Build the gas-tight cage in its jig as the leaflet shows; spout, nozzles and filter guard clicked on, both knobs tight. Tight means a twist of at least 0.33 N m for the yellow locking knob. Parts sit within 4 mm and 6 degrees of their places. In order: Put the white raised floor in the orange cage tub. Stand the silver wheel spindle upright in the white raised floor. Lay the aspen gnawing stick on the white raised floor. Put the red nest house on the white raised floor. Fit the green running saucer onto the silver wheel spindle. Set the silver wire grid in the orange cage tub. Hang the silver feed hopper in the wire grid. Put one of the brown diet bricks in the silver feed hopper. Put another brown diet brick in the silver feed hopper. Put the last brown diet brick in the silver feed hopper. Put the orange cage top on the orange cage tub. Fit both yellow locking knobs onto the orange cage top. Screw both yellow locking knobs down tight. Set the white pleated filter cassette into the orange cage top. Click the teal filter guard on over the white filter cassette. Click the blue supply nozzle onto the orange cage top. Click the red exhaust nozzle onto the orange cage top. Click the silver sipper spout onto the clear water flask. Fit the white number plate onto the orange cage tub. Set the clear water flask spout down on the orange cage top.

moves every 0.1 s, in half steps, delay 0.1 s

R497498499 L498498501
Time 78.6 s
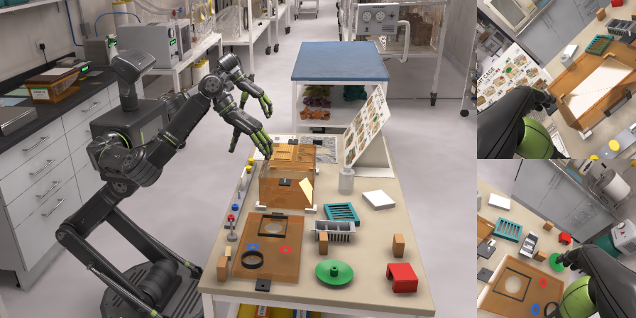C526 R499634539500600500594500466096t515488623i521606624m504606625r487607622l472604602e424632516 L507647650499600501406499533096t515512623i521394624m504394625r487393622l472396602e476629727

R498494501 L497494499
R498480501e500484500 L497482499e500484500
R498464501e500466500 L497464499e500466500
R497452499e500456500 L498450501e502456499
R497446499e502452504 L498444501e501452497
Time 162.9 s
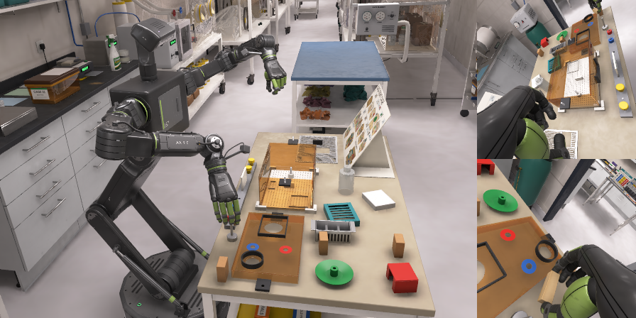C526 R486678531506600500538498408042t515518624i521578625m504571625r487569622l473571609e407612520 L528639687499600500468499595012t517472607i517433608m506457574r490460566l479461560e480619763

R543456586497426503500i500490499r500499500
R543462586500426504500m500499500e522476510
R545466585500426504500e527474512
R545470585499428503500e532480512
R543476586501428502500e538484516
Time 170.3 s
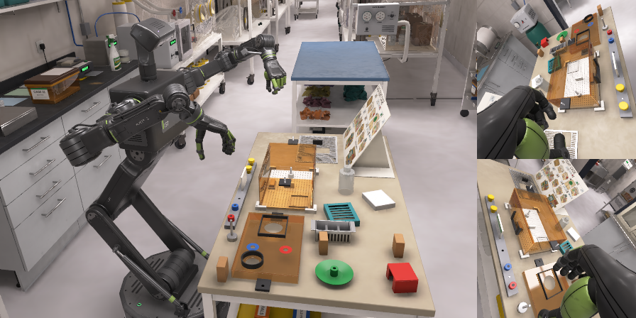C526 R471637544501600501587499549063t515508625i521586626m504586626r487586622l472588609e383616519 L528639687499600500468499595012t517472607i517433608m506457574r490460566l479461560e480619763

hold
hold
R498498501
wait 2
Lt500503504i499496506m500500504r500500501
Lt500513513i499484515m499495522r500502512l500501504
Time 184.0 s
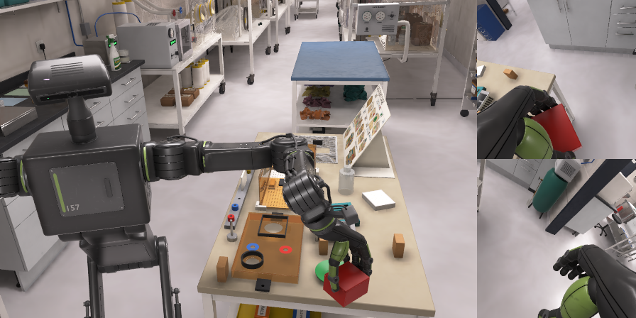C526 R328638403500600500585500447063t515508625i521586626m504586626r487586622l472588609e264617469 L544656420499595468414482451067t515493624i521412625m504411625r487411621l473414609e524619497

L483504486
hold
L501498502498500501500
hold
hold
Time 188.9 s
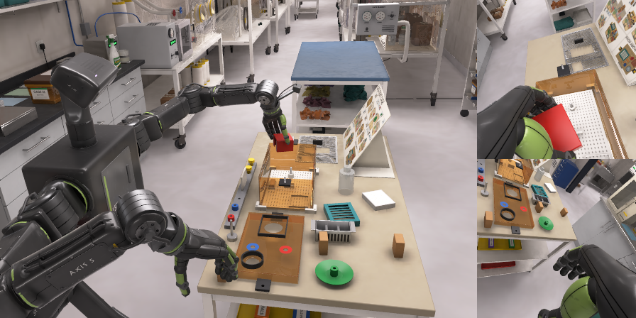C526 R472638406500600500578500562063t515508625i521586626m504586626r487586622l472588609e389617368 L532657609530594483506481402067t516493624i520412625m504411625r488411621l473414609e451619621

L518544461501518497500
L526572449500522496500
L528590444500524496500
L527598447502526495500
L522600451500524496500t498486499i501508500
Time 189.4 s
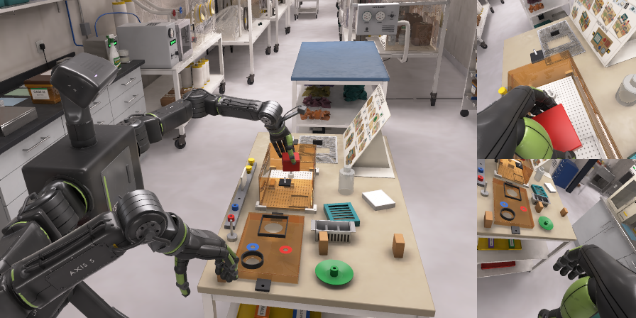C526 R472638406500600500578500562063t515508625i521586626m504586626r487586622l472588609e389617368 L538674597528594479488481402067t516493624i520412625m504411625r488411621l473414609e454623619

L517598460500518496500e523522483
L510576474501512497500
L505550487
L500524496499502498500
hold
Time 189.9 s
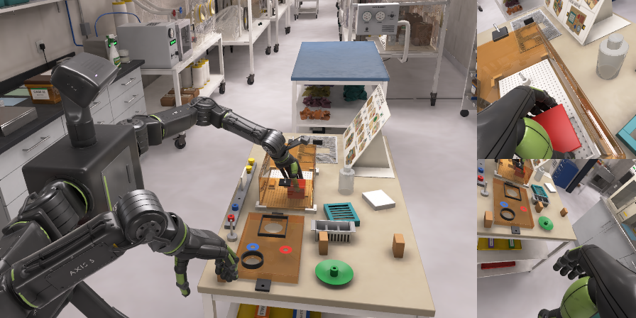C526 R472638406500600500578500562063t515508625i521586626m504586626r487586622l472588609e389617368 L542695589527593476476482405067t515494624i521412625m504411625r488411621l473414609e459628615

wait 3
Lt500485500i500507500
hold
L501496502
hold
hold
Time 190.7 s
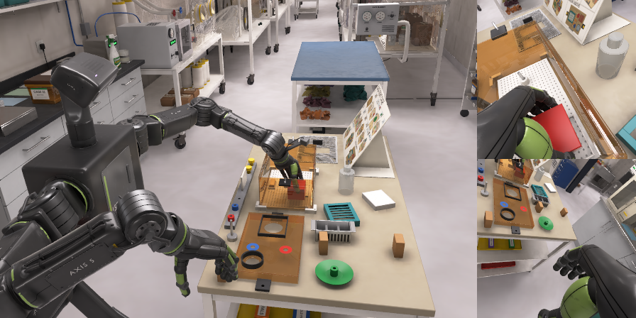C526 R472638406500600500578500562063t515508625i521586626m504586626r487586622l472588609e389617368 L542695589528593476476482405067t515494624i521412625m504411625r488411621l473414609e459629615

L497498499
hold
L497498499496500500500t501485499
L499500498490500498500
L501500497485498496500
L500500496481498496500
L502500495478500495500
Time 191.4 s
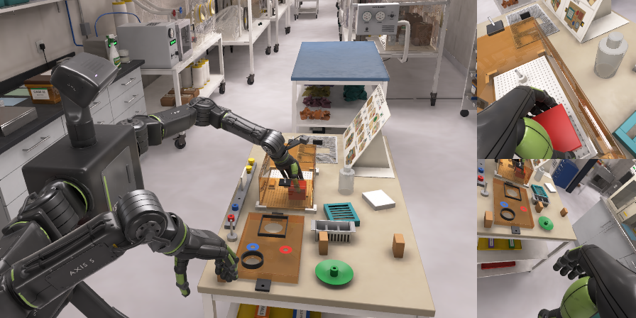C526 R472638406500600500578500562063t515508625i521586626m504586626r487586622l472588609e389617368 L543695588530590468476475406067t516493624i521412625m504411625r488411621l473414609e457629617

L500500496481500496500
L499502498488498497500
L499506498495500498500
L499508498497500499500
L497508499
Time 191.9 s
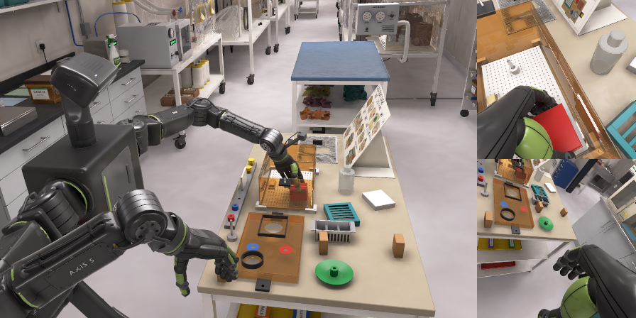C526 R472638406500600500578500562063t515508625i521586626m504586626r487586622l472588609e389617368 L544696587532585458475464410067t516493624i521412625m504411625r488411621l473414609e456630618

L498506501
L497502503
L497500503503500503500
L499500498510502507500
L503502492515502509500
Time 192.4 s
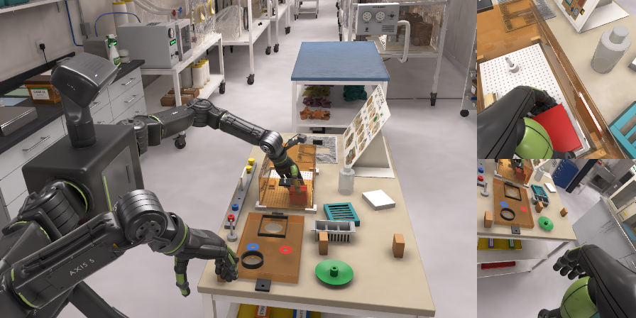C526 R472638406500600500578500562063t515508625i521586626m504586626r487586622l472588609e389617368 L543698588532585458476464410067t516493624i521412625m504411625r488411621l473414609e456630618

L505504491516502511500
L504502494512502508500
L499500498506500504500
hold
L498498501500500500500
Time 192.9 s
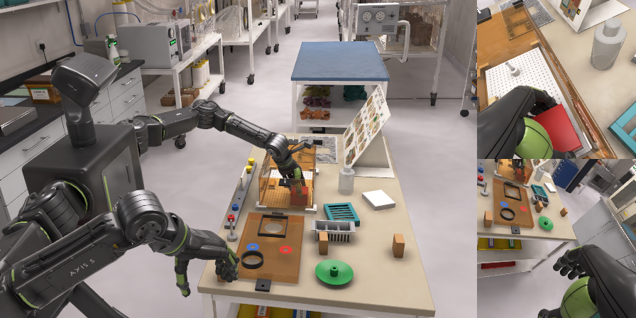C526 R473638406500600500578500562063t515508625i521586626m504586626r487586622l472588609e389617368 L544700586525591467477473407067t516493624i521412625m504411625r488411621l473414609e461631614

hold
Lt500493500i500504500m500503499r500501500
L497498499t500499500i500501500m500501500r500501500
Lt500502500i500498500m500498500r500498500l500498500
Lt500504500i500496500m500495500r500495500l500496500
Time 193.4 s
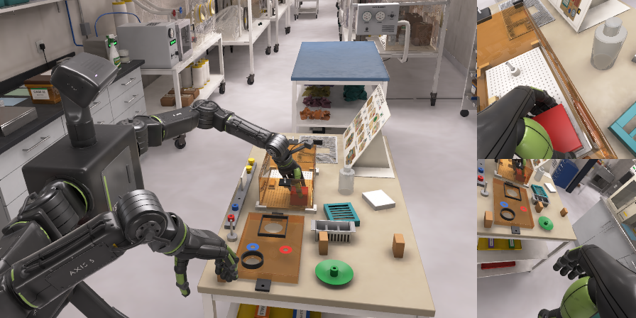C526 R472638406500600500578500562063t515508625i521586626m504586626r487586622l472588609e389617368 L544700586525591467477473407069t516495624i521411625m504411625r488411621l473414609e461631614

Lt500506500i500494500m500494500r500493500l500492498
Lt499507500i500495500m500495500r500496500l500493498
Lt499507500i500498500m500499500
hold
L497496499t498507499i500501500
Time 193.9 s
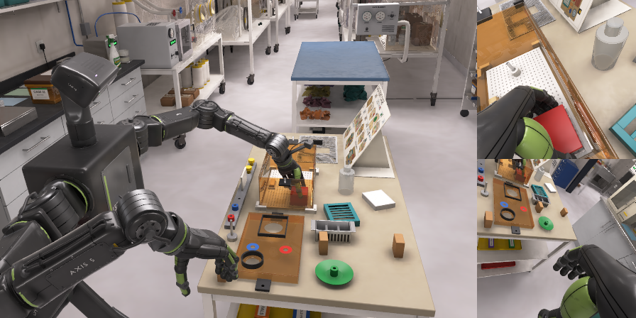C526 R472638407500600500578500562063t515508625i521586626m504586626r487586622l472588609e389617368 L544700587525591467477473407077t516498625i521406625m504405625r488405621l472406607e461631614

L498498501497498499500t498507499
L499498503497494499500t498507499
L497498503497494499500
L499498503497496499500
L498498501497498499500t499505499
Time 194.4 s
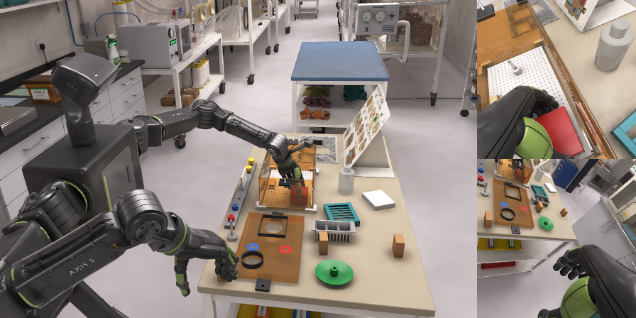C526 R472638406500600500578500562063t515508625i521586626m504586626r487586622l472588609e389617368 L544700588526590467480471406080t514501625i521406625m504406625r488405621l472405607e461631614

L497488499t500504499
L497474499t500503499e497486503
L499450498e499480503
L499424498t501502499e496474506
L498400495502502499500
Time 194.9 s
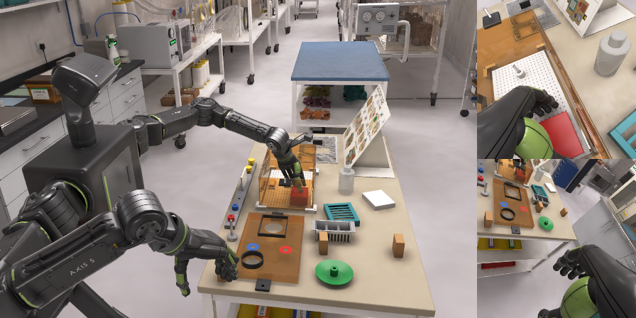C526 R472638406500600500578500562063t515508625i521586626m504586626r487586622l472588609e389617368 L544693588527590466481470406081t514502624i521406625m504406625r488405621l472405607e460629615

L498386490502504499500t501501499
L501392469507514497500t500489500i500512500m500512500r500512500l500511502
L506412434515530495500t500486501
L510438404522544495500t500486501i500511500m500512500r500512500l500512501
L510466386525552493500t500489500i500512500m500512500r500512500l500510500e541480460
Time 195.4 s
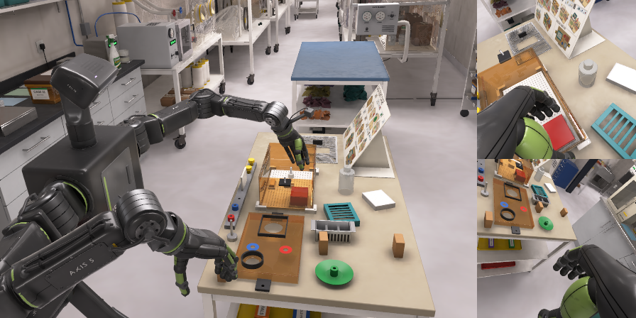C526 R472638406500600500578500562063t515508625i521586626m504586626r487586622l472588609e389617368 L545667578524592469465478409060t515491624i521417625m504416625r488416621l473416609e461621614

L510490380525556493500t500490500i500505500m500507500r500505500l500505500e543484454
L512504379525560493500t500492500i500505500m500505500r500505500l500505500e545494449
L511518381524560496500t500498500i500503500m500503500r500503500e545502445
L510524380523560497500t500502500i500501500m500501500e544502441
L511530381519558498500t500497499i500504499m500502499e543504435
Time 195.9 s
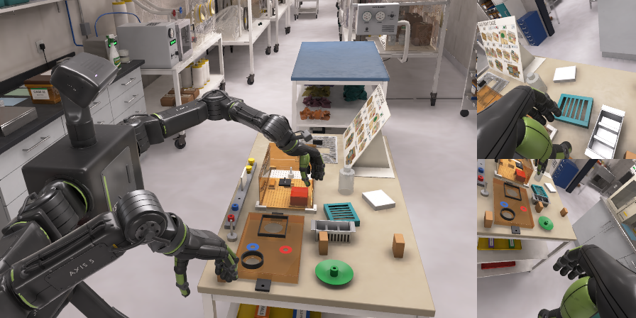C526 R472638406500600500578500562063t515508625i521586626m504586626r487586622l472588609e389617368 L549668546515597481422500438040t515481624i521426626m504426625r488425622l473424609e473618601

L511534383517558499500t500498500i500501500m500501500r500501500e538508437
L510538386517558499500t500495500i500503500e537512431
L511542388516558502500t501491499i500505500m500503500e535512425
L510550390515556504500t500501500i500499500m500501500
L510552390512554503500t500503500i500498500
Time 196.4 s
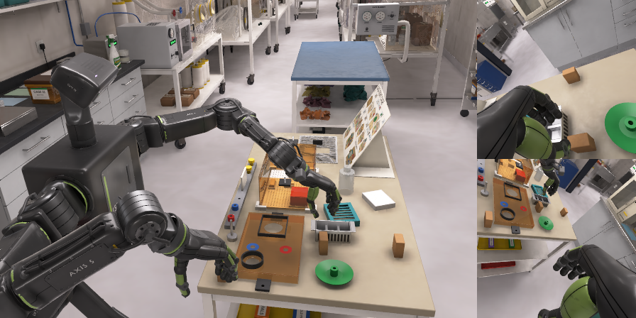C526 R472638406500600500578500562063t515508625i521586626m504586626r487586622l472588609e389617368 L552680512505600493400505494030t516474624i521430625m504428625r488426622l473425609e485622578

L509556397511552504500m500499500
L509562406511550504500
L507558427506538504500
L503546457503522503500e504524450
L502530484501510502500
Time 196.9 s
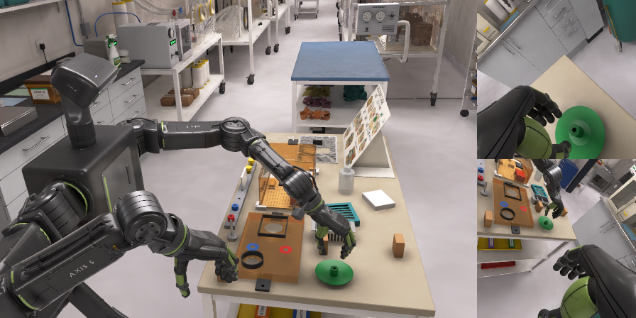C526 R472638406500600500578500562063t515508625i521586626m504586626r487586622l472588609e389617368 L554694490500600501405499531037t515479624i521427625m504427625r488426622l473425609e488629561

hold
hold
L499496503
hold
L500508500
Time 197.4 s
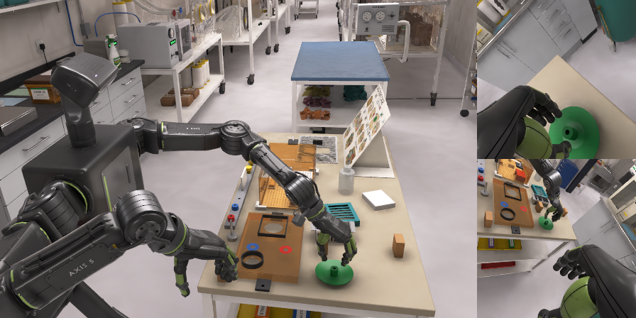C526 R472638406500600500578500562063t515508625i521586626m504586626r487586622l472588609e389617368 L554697489499600501406499534037t515480624i521427625m504427625r488426622l473425609e488631558

L500528500
L498540501
L497536503499500498500
L499524503
hold
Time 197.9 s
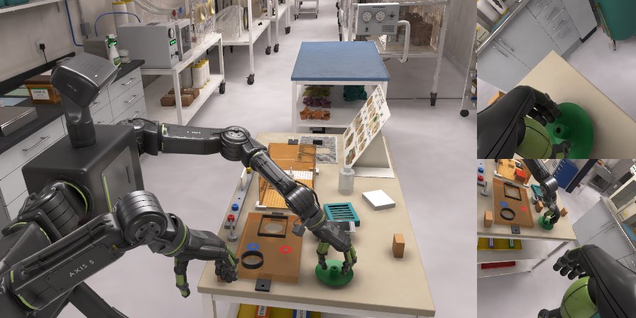C526 R472638406500600500578500562063t515508625i521586626m504586626r487586622l472588609e389617368 L554705488500600501406500534037t515480624i521427625m504427625r488426622l473425609e488635556

hold
hold
Lt500488500i500512500m500511500r500512500l500512500
hold
Lt500489500i500511500m500511500r500511500
Lt500495499i500503499m500501500l500504500
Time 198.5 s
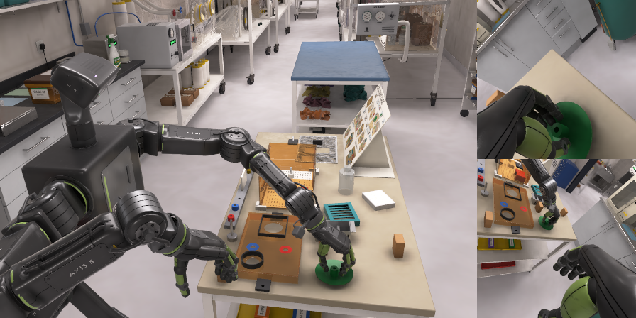C526 R472638406500600500578500562063t515508625i521586626m504586626r487586622l472588609e389617368 L554706488500600501406500534022t515472624i521435626m504435625r488435622l472433609e488636556

Lt501490497i500505498m500502499r500504500l500504500
L497498503t502483494i499508497m500504498
Lt501486496i499507498
Lt500490497r500502500l500502500
Li500507498m501505498
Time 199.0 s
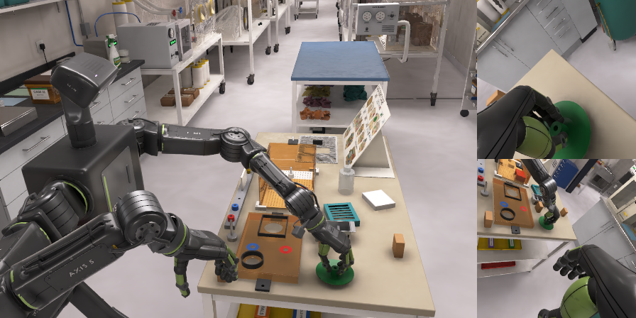C526 R472638406500600500578500562063t515508625i521586626m504586626r487586622l472588609e389617368 L554706489500600501406500534013t516466623i521439625m503437625r488441622l472440609e488636556

Lt500491497
hold
hold
hold
L498480501
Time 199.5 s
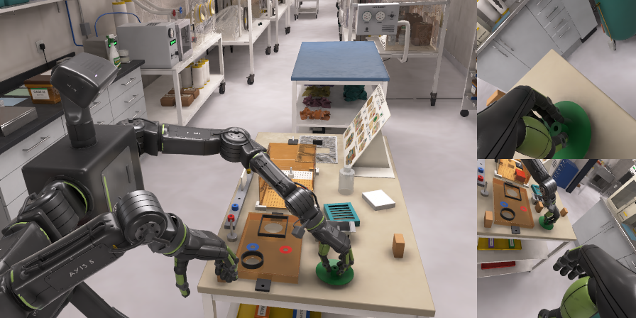C526 R472638406500600500578500562063t515508625i521586626m504586626r487586622l472588609e389617368 L554706489500600501406500534013t516467623i521439625m504437625r488443622l472441609e488636556

L499456503
L498420510500498500500e503452516
L497396523500492500500
L495392553500482500500t500489497m500505498
L491404583501474502500t500487496i499507498m500506498
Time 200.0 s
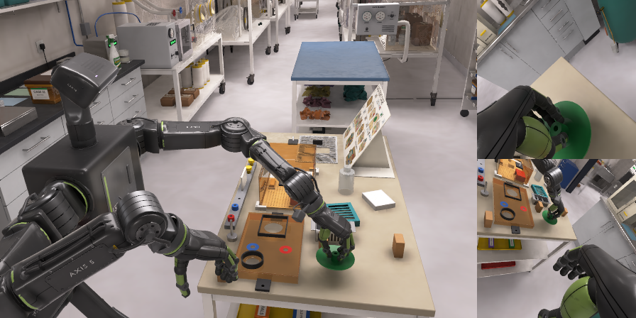C526 R472638406500600500578500562063t515508625i521586626m504586626r487586622l472588609e389617368 L554691490500600501405500531013t516466623i521439625m504437625r488443622l472441609e488627560

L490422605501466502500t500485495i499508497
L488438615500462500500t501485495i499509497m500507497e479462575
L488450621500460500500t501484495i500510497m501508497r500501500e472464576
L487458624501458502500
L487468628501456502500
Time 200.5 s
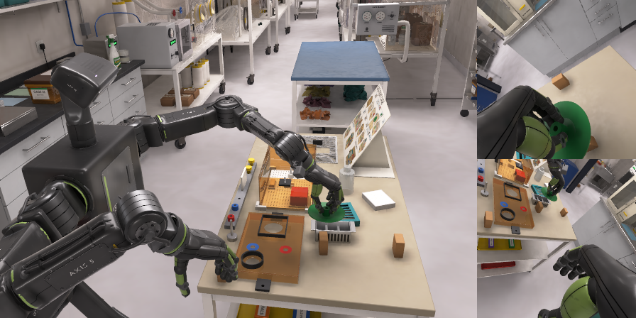C526 R472638406500600500578500562063t515508625i521586626m504586626r487586622l472588609e389617368 L552671517501600501400501501013t515466623i521439625m504437625r488443622l472441609e483616580

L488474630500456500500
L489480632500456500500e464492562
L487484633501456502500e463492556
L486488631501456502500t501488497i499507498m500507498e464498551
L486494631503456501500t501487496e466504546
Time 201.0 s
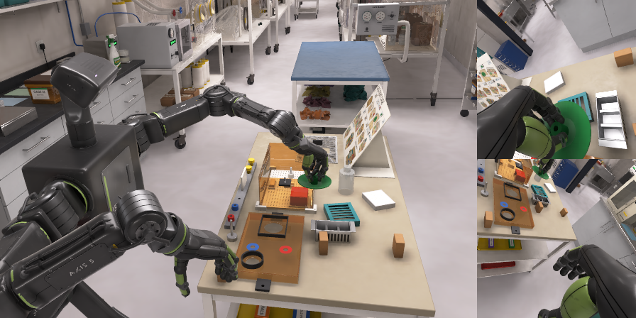C526 R472638406500600500578500562063t515508625i521586626m504586626r487586622l472588609e389617368 L549664551500600500408500461012t515466624i521440625m504437625r488444622l472441609e474613598

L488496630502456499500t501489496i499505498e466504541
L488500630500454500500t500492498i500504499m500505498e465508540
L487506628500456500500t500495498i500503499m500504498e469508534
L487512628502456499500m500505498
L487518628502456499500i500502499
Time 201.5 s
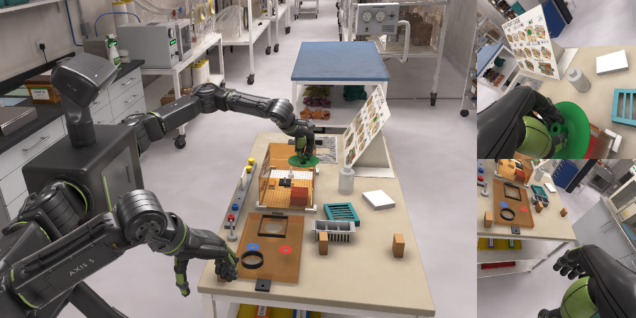C526 R472638406500600500578500562063t515508625i521586626m504586626r487586622l472588609e389617368 L545665590500600501435500424013t515467624i521440625m504437625r488444622l472441609e463615612

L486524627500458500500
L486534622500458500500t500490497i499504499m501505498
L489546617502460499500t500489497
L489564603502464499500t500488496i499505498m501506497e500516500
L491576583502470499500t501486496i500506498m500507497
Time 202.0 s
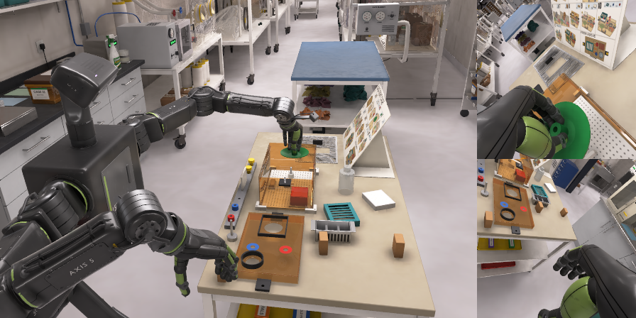C526 R472638406500600500578500562063t515508625i521586626m504586626r487586622l472588609e389617368 L543673620500600501465501406013t515467624i521440625m504438625r488444622l472441609e460620615

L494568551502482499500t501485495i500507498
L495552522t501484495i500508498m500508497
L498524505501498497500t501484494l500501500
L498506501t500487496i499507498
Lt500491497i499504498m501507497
